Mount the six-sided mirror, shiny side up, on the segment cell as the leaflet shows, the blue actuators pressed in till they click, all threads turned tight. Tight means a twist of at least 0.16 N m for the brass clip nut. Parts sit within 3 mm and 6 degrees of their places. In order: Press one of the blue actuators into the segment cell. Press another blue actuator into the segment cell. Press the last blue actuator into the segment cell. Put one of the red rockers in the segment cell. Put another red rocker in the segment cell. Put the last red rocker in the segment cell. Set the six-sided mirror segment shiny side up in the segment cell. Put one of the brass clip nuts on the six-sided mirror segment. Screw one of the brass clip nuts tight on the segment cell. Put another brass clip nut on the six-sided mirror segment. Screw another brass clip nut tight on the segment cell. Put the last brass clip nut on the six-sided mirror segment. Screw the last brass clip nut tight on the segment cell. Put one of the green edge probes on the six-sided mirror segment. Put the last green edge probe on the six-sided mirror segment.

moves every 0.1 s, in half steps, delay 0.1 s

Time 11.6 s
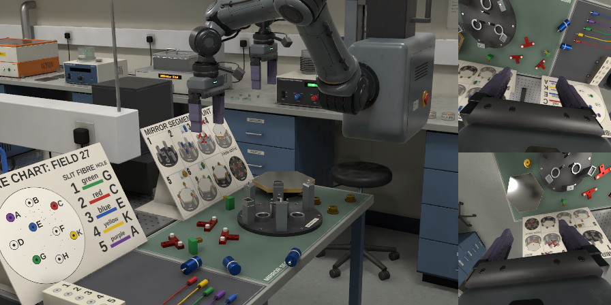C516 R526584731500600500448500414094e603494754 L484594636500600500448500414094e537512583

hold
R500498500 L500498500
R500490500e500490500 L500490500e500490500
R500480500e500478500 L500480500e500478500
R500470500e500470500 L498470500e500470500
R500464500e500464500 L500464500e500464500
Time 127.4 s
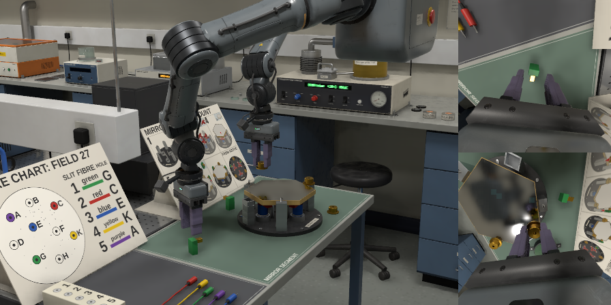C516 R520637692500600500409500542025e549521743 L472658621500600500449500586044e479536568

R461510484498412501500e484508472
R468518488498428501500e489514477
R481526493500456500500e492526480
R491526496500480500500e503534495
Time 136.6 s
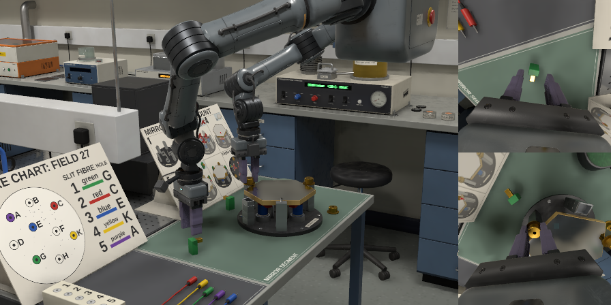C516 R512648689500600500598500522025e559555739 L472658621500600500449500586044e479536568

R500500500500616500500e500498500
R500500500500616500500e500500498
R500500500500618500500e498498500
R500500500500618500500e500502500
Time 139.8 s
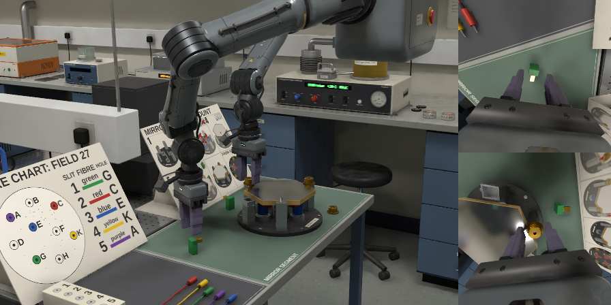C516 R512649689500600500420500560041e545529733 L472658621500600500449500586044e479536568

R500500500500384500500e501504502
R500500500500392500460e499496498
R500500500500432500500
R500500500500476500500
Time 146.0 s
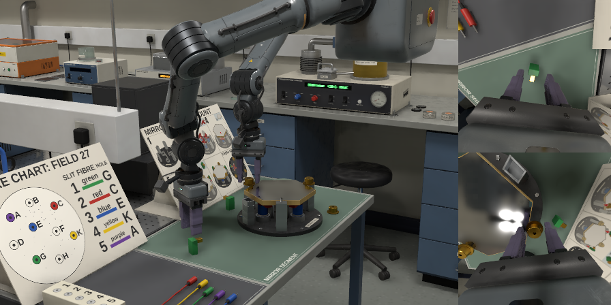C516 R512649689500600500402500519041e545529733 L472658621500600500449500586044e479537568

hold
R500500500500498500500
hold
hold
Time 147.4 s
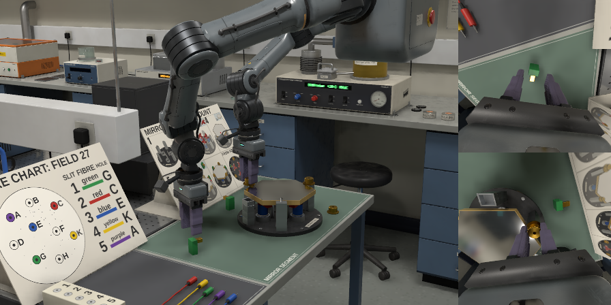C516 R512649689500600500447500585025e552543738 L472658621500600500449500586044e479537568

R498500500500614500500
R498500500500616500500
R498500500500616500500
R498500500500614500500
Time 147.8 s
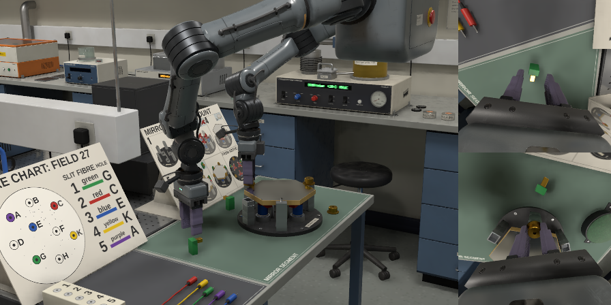C516 R512649689500600500531500595025e556550739 L473658621500600500449500586044e479537568

R500500500500614500500
R500500500500616500500e506508499
R500500500500616500500e500498500
R500500500500614500500e498498500
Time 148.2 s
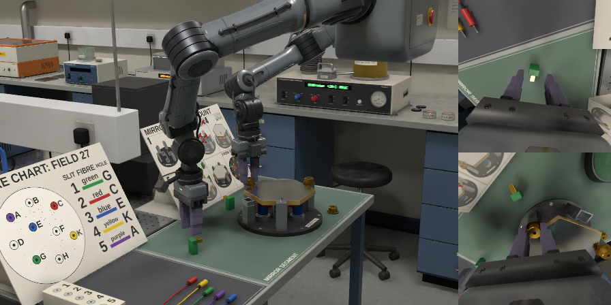C516 R512649689500600500593500537025e559555739 L472658621500600500449500586044e479536568

R500500500500616500500e498500500
R500500500500614500500e500502500
R500500500500600500500e502502500
R500500500500588500500e500500500
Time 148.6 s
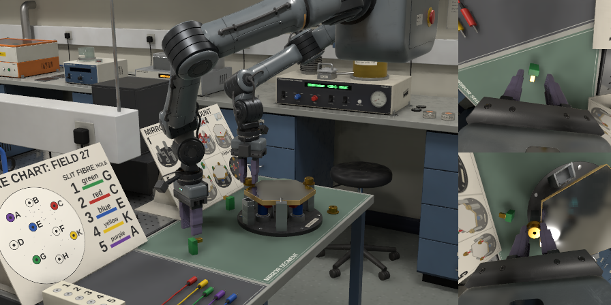C516 R512649689500600500588500453025e559555739 L472658621500600500449500586044e479537568

R500500500500584500500e500500500
R500500500500584500500e498498500
R500500500500584500500e500498500
R500500500500580500500e498498500
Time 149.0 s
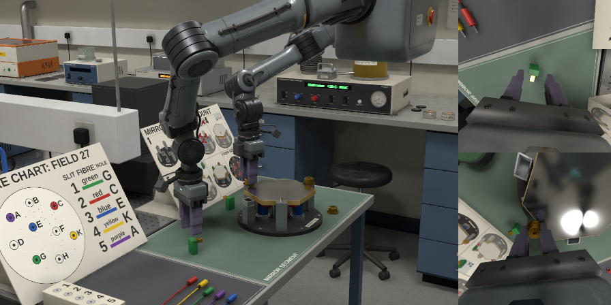C516 R512649689500600500543500410026e559555739 L472658621500600500449500586044e479537568

R500500500500550500500
R500500500500518500500
hold
hold
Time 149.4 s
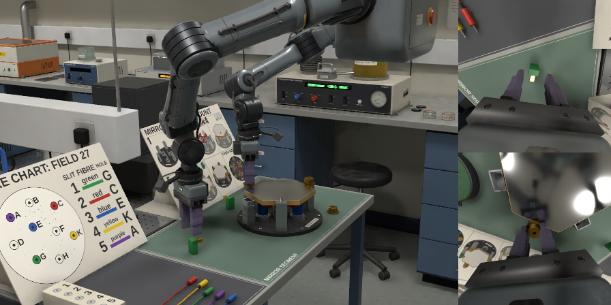C516 R512649689500600500507500400025e559555738 L472658621500600500449500586044e479537568

R500500500500502500516
hold
hold
hold
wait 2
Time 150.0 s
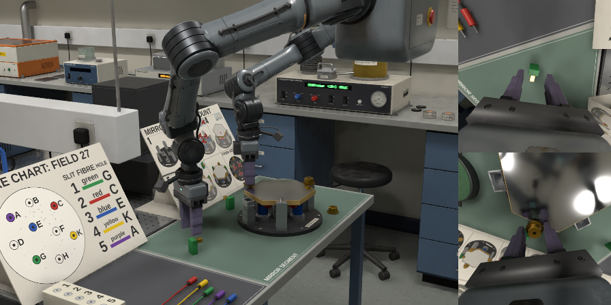C516 R512649689500600500506500400041e559555738 L472658621500600500449500586044e479537568

R500488500500498500500e495488505
R504470499500496500500e489470514
R515458499500480500500e484448523
R535458500500458500500e487440530
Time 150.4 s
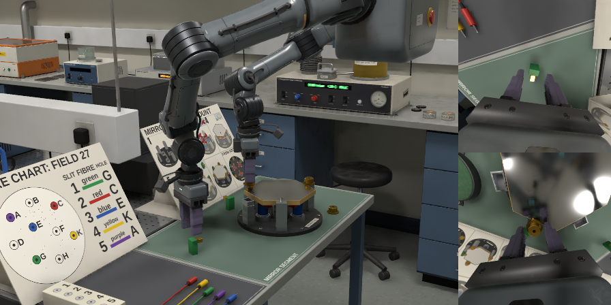C516 R512646689500600500507500400041e558552740 L472658621500600500449500586044e479537568

R558468499500434500505e494444534
R576486500500414498500e506462534
R584496500500402498500e511476529
R585500498500398500500e512480526
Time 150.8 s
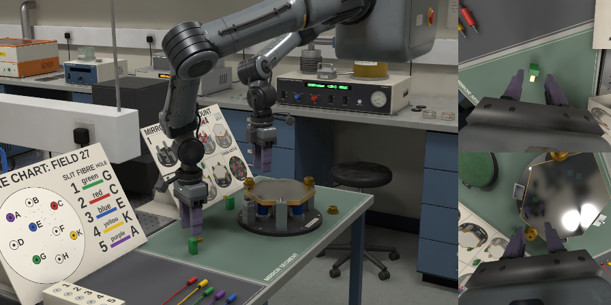C516 R524639689500600500552500415041e557541747 L472658621500600500449500586044e479537568

R585500498500398500500e511482523
R584500500500400498500e508484518
R584500500500400498500e505484514
R585500498500398500500e504486511
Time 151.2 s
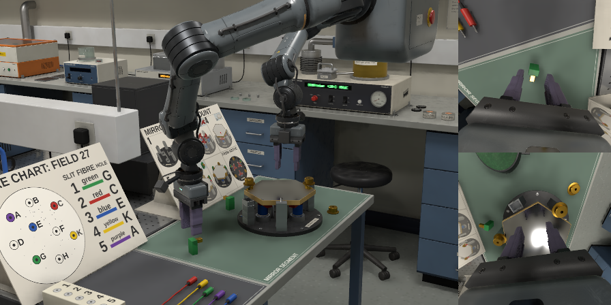C516 R543639688500600500597500475046e559537752 L472658621500600500449500586044e479537568

R587500498498398500500e503488507
R587500498500398498500
R581504499500404500500
R572512499500412500500e522532509
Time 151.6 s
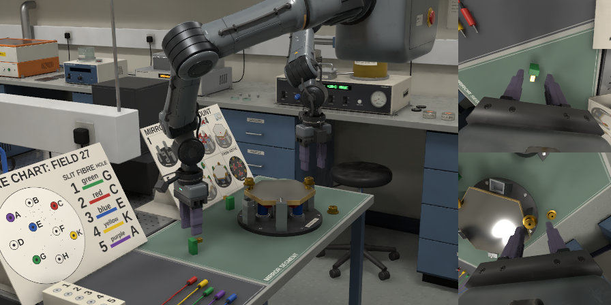C516 R561639688500600500586500550046e559534753 L473658621500600500449500586044e479537567

R557524501500430498500e543558518
R539540499500454500500e544560515
R521556499500474500500e547562509
R508568500e550560506
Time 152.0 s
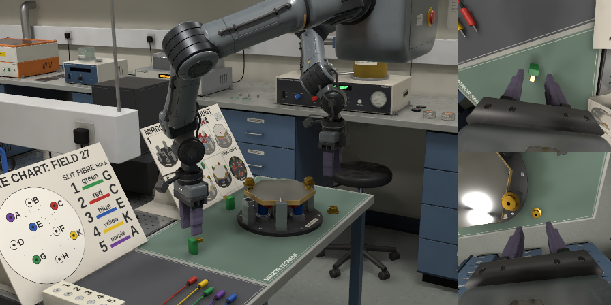C516 R574645688500600500549500587046e566544756 L473658621500600500449500586044e479537568

R502566500e549554503
R500550500e538540503
R500532500
hold
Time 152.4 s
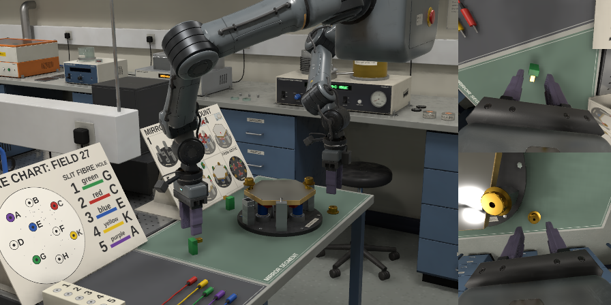C516 R575658688500600500545500589046e576556756 L472658621500600500449500586044e479537568

hold
hold
hold
R500512500
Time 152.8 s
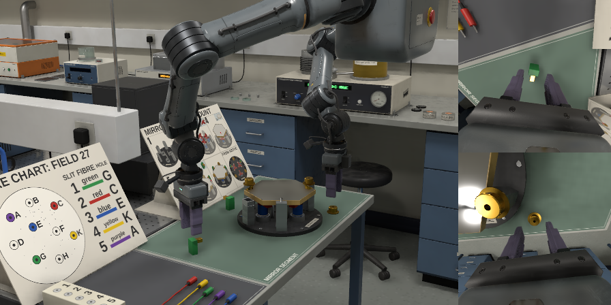C516 R575660688500600500545500589046e577556756 L472658621500600500449500586044e479537568

R500526500
R500542500e516522494
R498552500e530534495
R498546500e528530494
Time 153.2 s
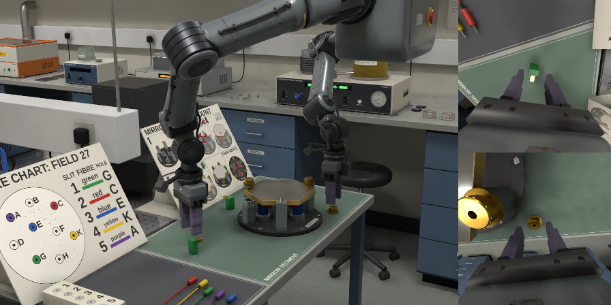C516 R575667688500600500545500589046e579559755 L472658621500600500449500586044e479536568

R500534500500500502460e514518495
R498516501500500502460
R500504500500500500460
hold
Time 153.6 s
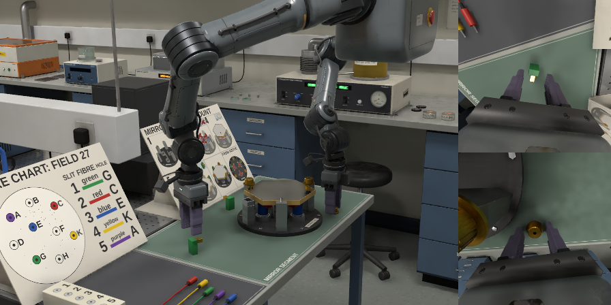C516 R575673688500600500545500589046e582564754 L472658621500600500449500586044e479537568

R500500500
R500500500500500500468
hold
hold
R500496500
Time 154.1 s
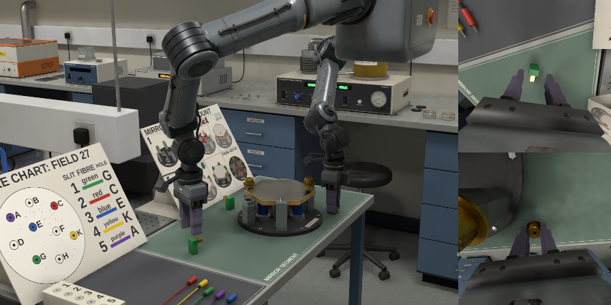C516 R575673688500600500545500589025e582564754 L472658621500600500449500586044e479537568

R500480500
R500458500
R500428500
R500406500
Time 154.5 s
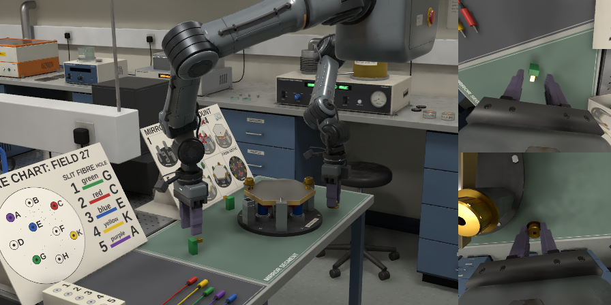C516 R575666688500600500545500589025e582562756 L472658621500600500449500586044e479537567

R498400501500498500500
R494404499500492498500e462458503
R488420489500478498500e447460489
R476438478502462500500e426452474
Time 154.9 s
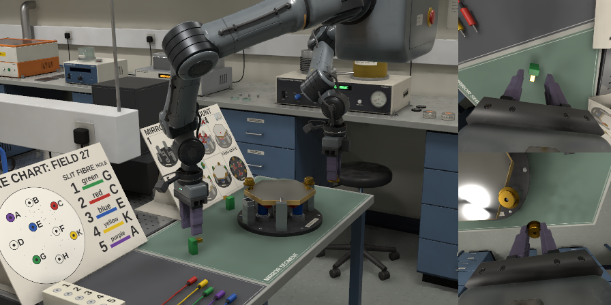C516 R574645687500600499541501591025e578554759 L473658621500600500449500586044e479537568

R467462467502440500500e417452460
R456480461500422500500e428462450
R449494455500412498500e439476446
R446498450500408500500e446480444
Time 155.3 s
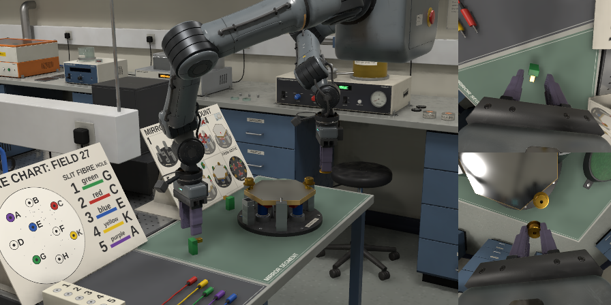C516 R566638680500600500493500600025e562545751 L472658621500600500449500586044e479537568

R445498448498406500500
R446498452500404500500
R446500452500404500500
R446500450498404501500
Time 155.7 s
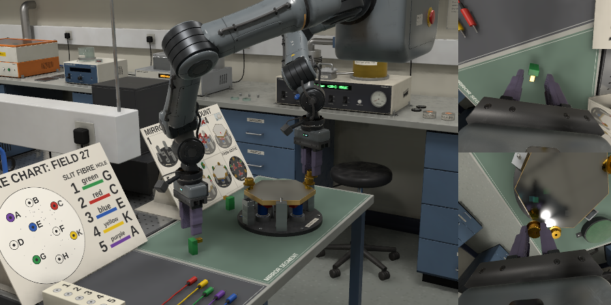C516 R554638669500600501428500570025e551540738 L472658621500600500449500586044e479537568

R446498450498404501500
R446498452500404500500e471482440
R444500450500404500500
R446502450500406500500e479484443
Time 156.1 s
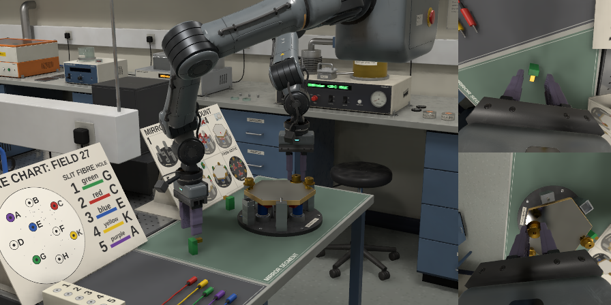C516 R544638660500600500401500513025e543536725 L472658621500600500449500586044e479537568

R454510460500418502500e490506455
R465520467498436501500e501526469
R480526481500462500500e508536483
R492524492500482500500e512538495
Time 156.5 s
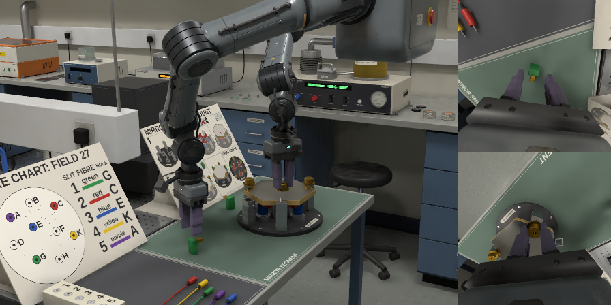C516 R533641650500600500413500451025e541536715 L472658621500600500449500586044e479537568

R498516500e508524502
hold
hold
hold
R500502500
